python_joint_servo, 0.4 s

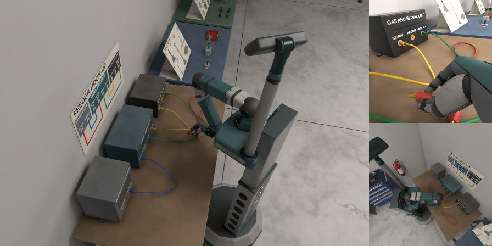R joints 3 88 130 -95 60, 405 18 897, 53 49 -69, 68 -73 0, 4, tips 15 33 124, 16 60 125, 7 45 62. Torso joints 872. Base. Camera -339 1058 2438, 41 -52 -75, -76 -64 4
arm.servo_j([0.056, 1.531, 2.276, -1.653, 1.044])
arm.gripper.move(0.004)
arm.move_thumb(0.015, 0.033, 0.124)
arm.move_index(0.016, 0.060, 0.125)
arm.move_middle(0.007, 0.045, 0.062)
torso.move(0.872)
base.move(0.000, 0.000, 0.000)

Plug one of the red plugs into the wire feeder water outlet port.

arm.servo_j([0.037, 1.514, 2.291, -1.650, 1.047])
arm.gripper.move(0.000)
arm.move_thumb(0.017, 0.047, 0.120)
arm.move_index(0.018, 0.048, 0.121)
arm.move_middle(0.007, 0.044, 0.063)
